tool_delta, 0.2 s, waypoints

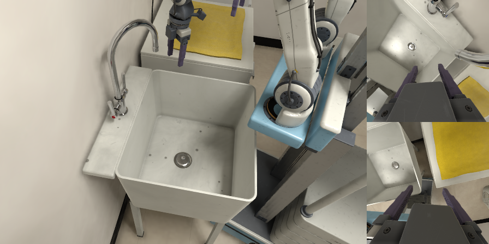R 245 510 957, 0 100 0, 48 0 87, 80. L 9 595 744, -5 100 3, -58 -6 81, 55. Camera 1671, 5 79 60, 100 -6 0

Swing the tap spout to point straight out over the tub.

R500500500 L499529440506498489500
